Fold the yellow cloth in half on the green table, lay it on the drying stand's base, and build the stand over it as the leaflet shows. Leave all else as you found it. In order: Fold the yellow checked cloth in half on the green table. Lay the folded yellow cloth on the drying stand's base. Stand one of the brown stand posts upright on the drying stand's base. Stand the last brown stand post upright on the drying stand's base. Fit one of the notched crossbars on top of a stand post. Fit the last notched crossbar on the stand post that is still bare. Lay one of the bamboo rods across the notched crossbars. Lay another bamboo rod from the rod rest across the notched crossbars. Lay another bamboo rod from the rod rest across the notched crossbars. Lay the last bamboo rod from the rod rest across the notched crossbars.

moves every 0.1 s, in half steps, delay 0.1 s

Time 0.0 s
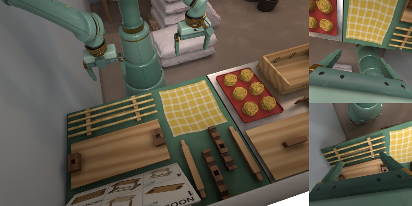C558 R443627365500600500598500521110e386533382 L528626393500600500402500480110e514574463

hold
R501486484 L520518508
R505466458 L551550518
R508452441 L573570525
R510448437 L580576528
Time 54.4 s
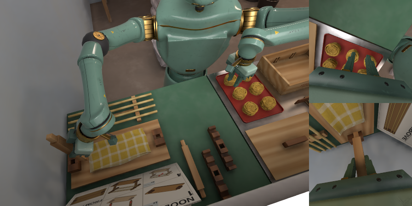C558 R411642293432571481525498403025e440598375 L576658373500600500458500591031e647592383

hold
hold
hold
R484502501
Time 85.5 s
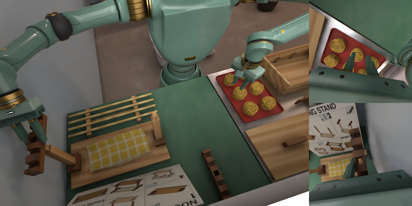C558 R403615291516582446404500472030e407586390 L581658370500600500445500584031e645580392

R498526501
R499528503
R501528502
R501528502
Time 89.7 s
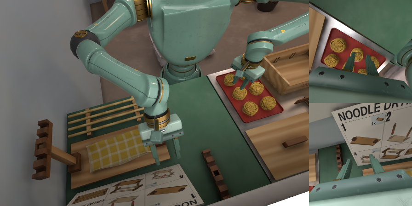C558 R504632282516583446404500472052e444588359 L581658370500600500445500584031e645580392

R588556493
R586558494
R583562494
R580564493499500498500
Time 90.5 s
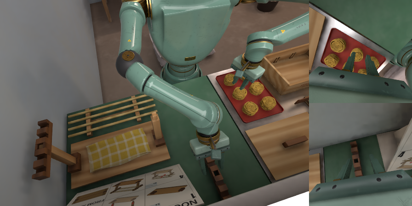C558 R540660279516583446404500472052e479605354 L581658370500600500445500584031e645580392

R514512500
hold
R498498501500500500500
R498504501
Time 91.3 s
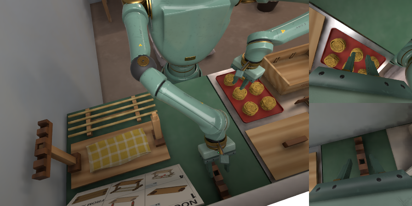C558 R544671278516583446404500472052e483611355 L581658370500600500445500584031e645580392

R499542503
R499538503
R498524501
R500508500
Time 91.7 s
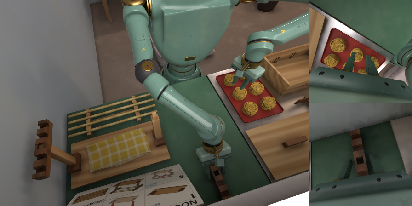C558 R543680279516583446404500472052e485616357 L581658370500600500445500584031e645580392

hold
R499498503500500500460
R499498503500500500460
R500498500500500500463
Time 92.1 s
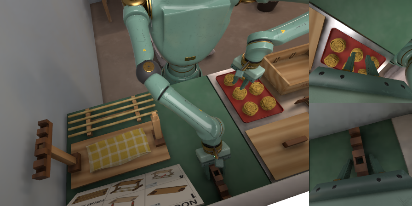C558 R544681279516582446404500472029e485616357 L581658370500600500445500584031e645580392

hold
hold
hold
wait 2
R498454501
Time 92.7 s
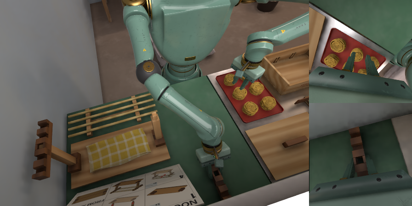C558 R543681278516582446404500472030e485616357 L581658370500600500445500584031e645580392

R497412502
R490396510
R482402520
R469406529
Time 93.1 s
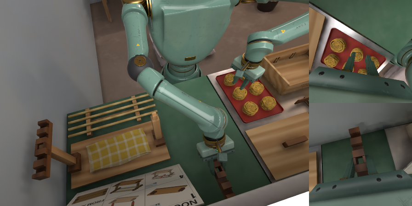C558 R542661281516582445404500472030e476604354 L581658370500600500445500584031e645580392

R457412539
R450416547
R449420550
R447424551
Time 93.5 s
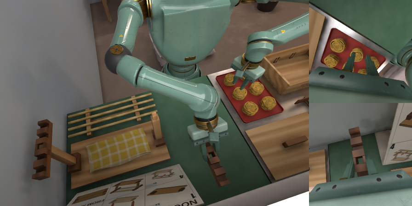C558 R532644290516582446404500472030e460593354 L581658370500600500445500584031e645580392

R446426552
R442428554
R440432558
R437436560
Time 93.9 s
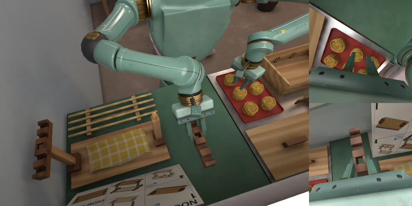C558 R520629302516582446404500472030e444583359 L581658370500600500445500584031e645580392

R435440561e431464540
R433448565e428468547
R433454568e429474551
R428464569
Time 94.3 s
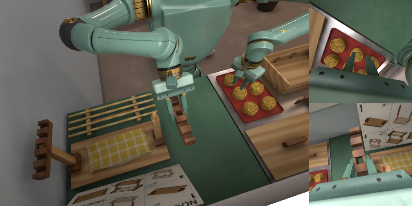C558 R506618315516582446404501472030e429577368 L581658370500600500445500584031e645580392

R432472566
R456482542
hold
hold
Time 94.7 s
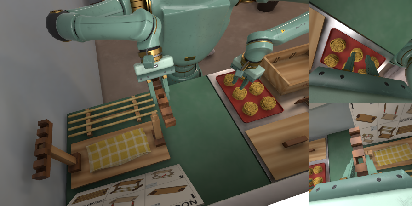C558 R496614324516583446404501472030e420577376 L580658370500600500445500584031e645580392

R501500502498500501500
hold
hold
R500498500
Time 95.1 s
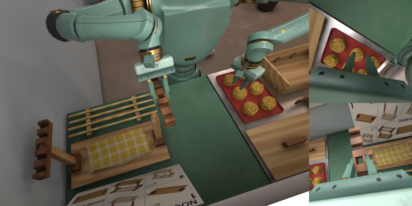C558 R496614324516582446404500472030e420577376 L581658370500600500445500584031e645580392

hold
R493500493
R480502478
R472504466
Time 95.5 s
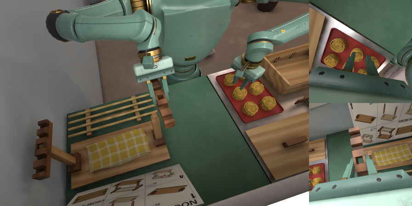C558 R494615322516583446404500472030e419577377 L581658370500600500445500584031e645580392

R470504463
R475510471
R489516488
R499522498
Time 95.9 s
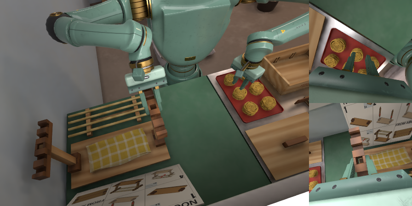C558 R490617316516583446404500472030e417580378 L581658370500600500445500584031e645580392

R501526502
R499528503
R499530503
R500528500
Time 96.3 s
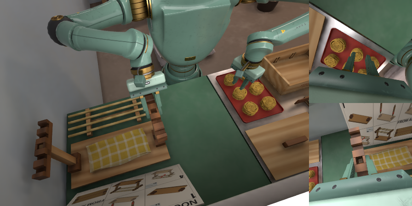C558 R490624316516582446404500472030e417583377 L581658370500600500445500584031e645580392

R501522502
R499512503
R499508503
hold
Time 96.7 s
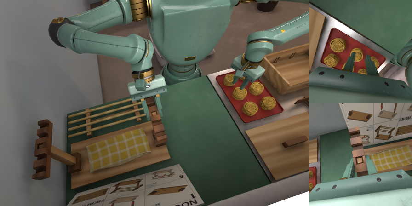C558 R490626316516582445404500472030e416584377 L581658370500600500445500584031e645580392

hold
R500504500503500501516
R500502500
hold
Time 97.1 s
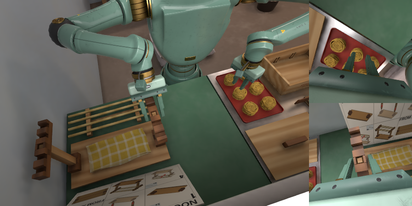C558 R490627316516583446404500472046e417584377 L581658370500600500445500584031e645580392

hold
hold
hold
R500498500
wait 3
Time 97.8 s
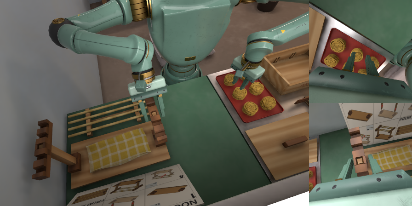C558 R490626316516583446404500472046e417584377 L581658370500600500445500584031e645580392

R498462501500502500500
R495430503500504500500
R486430507503512498500e498466508
R474452511508520494496e496472512
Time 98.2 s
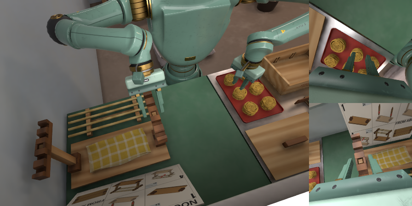C558 R488616316514583446403501476046e417579378 L581658370500600500445500584031e645580392

R462468512511528495500
R456480513513532494500
R455492516513534494500
R455498516513534494496
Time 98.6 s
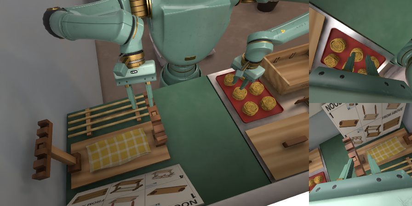C558 R480611319507587451400507499042e415577381 L581658370500600500445500584031e645580392

R455502516513534494500
R458506517514534493500
R458512517514534493500
R455518516513534494500
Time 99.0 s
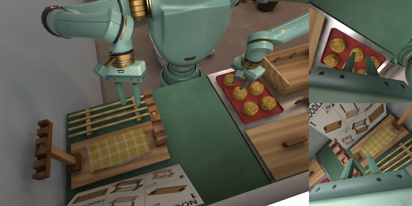C558 R470613322501592460404512525038e412577384 L581658370500600500445500584031e645580392

R456524518513534494500
R456530518513534494496
R458536517513534494500
R458540517513534494500
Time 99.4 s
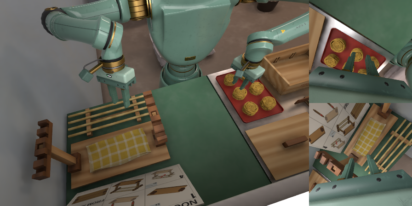C558 R461619326496595469414513550034e409581388 L581658370500600500445500584031e645580392

R458544517513534494500
R458550517513534494495
R456558518514534493500
R459562518513534491500
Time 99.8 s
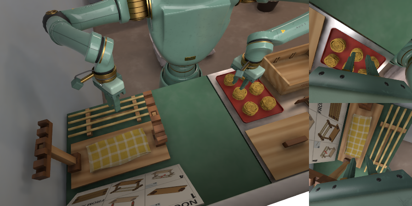C558 R451630329495598481431511571029e405586392 L581658370500600500445500584031e645580392

R459568518512534492500
R459572518513534494496
R459578518513534494500
R461584517513532494500
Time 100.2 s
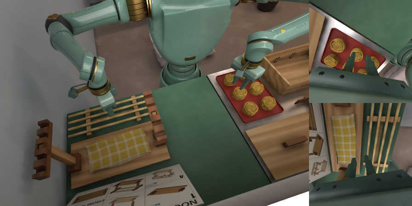C558 R443646333497600491452506588025e403591396 L581658370500600500445500584031e645580392

R461588517513534494500
R462586516512532492500e496512508
R476554511507520495500e497506507
hold
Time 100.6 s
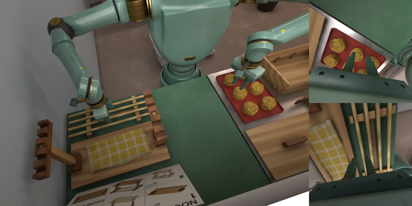C558 R435663336500600500472500596025e402595398 L581658370500600500445500584031e645580392

hold
hold
R500526500
R500554500
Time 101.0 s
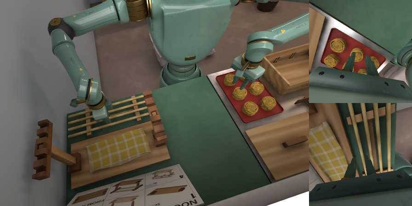C558 R435665336500600500472500596025e402595398 L581658370500600500445500584031e645580392

R499562503
R501556504
R501548504
R501538502
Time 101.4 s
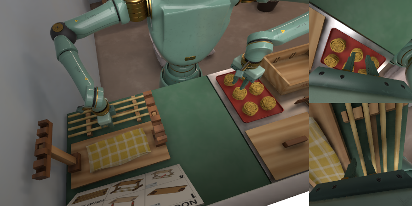C558 R435678336500600500472500596025e403599396 L581658370500600500445500584031e645580392

R500520500
R500506500
hold
R501498502500500500475
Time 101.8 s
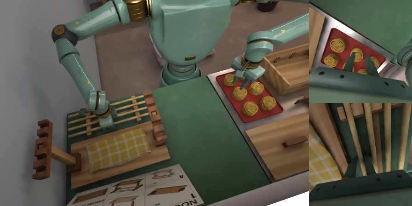C558 R435681336500600500472500596025e403599395 L581658370500600500445500584031e645580392

hold
R500498500
hold
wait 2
R500452500
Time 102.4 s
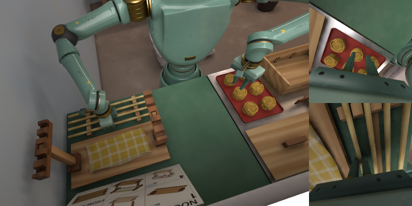C558 R435681336500600500473500596011e403599395 L581658370500600500445500584031e645580392

R500406500
R499386503
R498388501
R500388500
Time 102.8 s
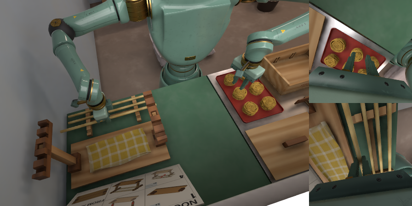C558 R435659336500600499472501596011e401594399 L581658370500600500445500584031e645580392

R502388499
R502388499
R503386501e504468492
R502388499e506464488
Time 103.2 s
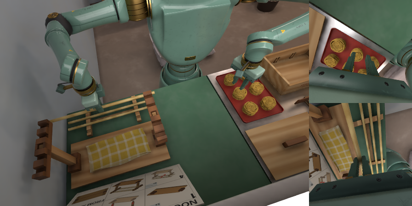C558 R435635336500600500472500596011e401589399 L581658370500600500445500584031e645580392

R502394496e512462482 Le499500498
R507412475
R515434451
R524462425
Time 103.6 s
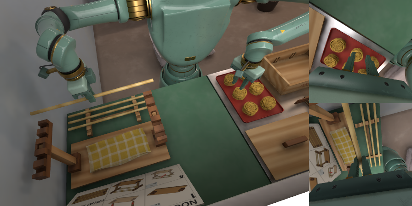C558 R437616330501600501472500596011e406581392 L581658370500600500445500584031e645580392

R529484408
R531496396
R531498394
R530496395
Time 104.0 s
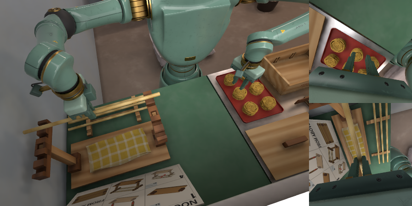C558 R443614309501600501472499596011e421576375 L581658370500600500445500584031e645580392

R527496401
R519498439
R507500478
R499498498
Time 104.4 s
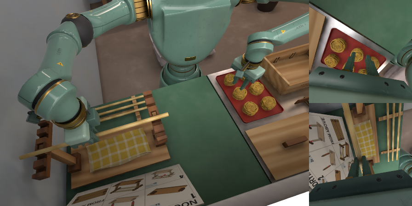C558 R447614295500600500472500596011e436574365 L581658370500600500445500584031e645580392

hold
hold
R501506502
R502514503
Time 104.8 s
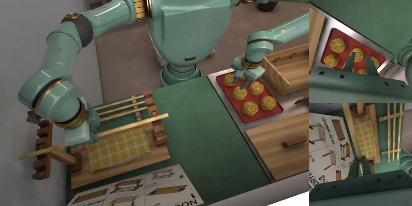C558 R447614295500600500472500596011e436575365 L581658370500600500445500584031e645580392

R501520502
R501524502
R499524503
R498524501
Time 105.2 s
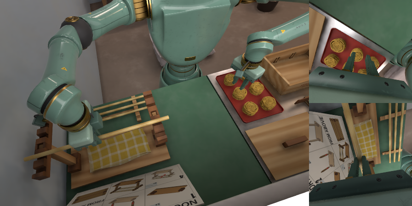C558 R447619295500600500472500596011e434578365 L581658370500600500445500584031e645580392

R500524500
R501522502
R499512503
hold
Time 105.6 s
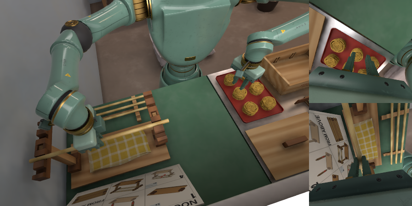C558 R447624295500600500472500596011e433580365 L581658370500600500445500584031e645580392

R500498500
hold
hold
R499498503500500500516
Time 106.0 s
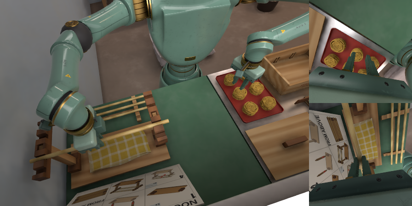C558 R447624295500600500472500596011e433580365 L581658370500600500445500584031e645580392

hold
hold
hold
hold
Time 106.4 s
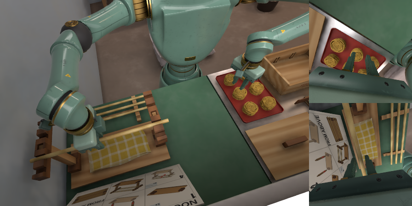C558 R447624296500600500472500596027e433580365 L581658370500600500445500584031e645580392

hold
hold
hold
hold
R500464500
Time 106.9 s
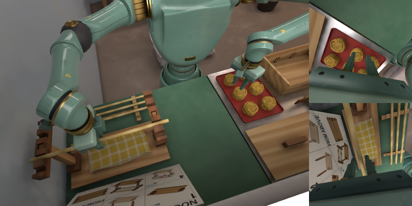C558 R447624296500600500472500596027e433580365 L581658370500600500445500584031e645580392

R499434506
R493450532
R482488558
R474522576
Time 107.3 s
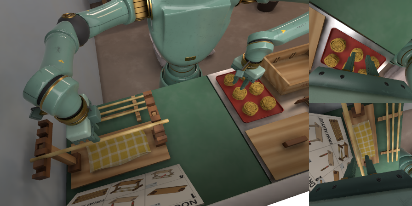C558 R446615302500600500472500596027e427576370 L581658370500600500445500584031e645580392

R475542580
R476554582
R478562578
R478570574
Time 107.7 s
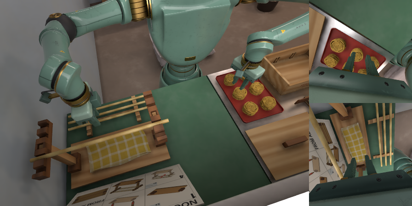C558 R441626318500600499472500596027e412584383 L581658370500600500445500584031e645580392

R480574570
R482576566
R483578563
R483580560
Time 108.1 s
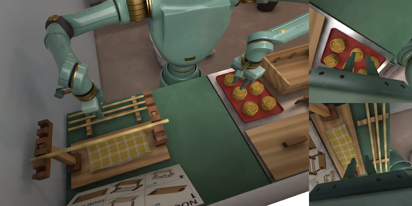C558 R436643332500600500472500596027e403591396 L581658370500600500445500584031e645580392

R482582556
R484584555
R488578550
R492548530
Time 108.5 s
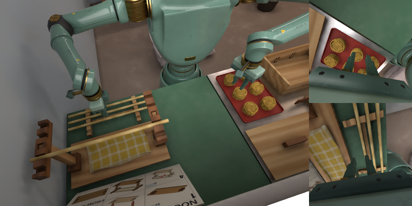C558 R433661344500600500472500596027e398596406 L581658370500600500445500584031e645580392

hold
R501500502
hold
R501504502
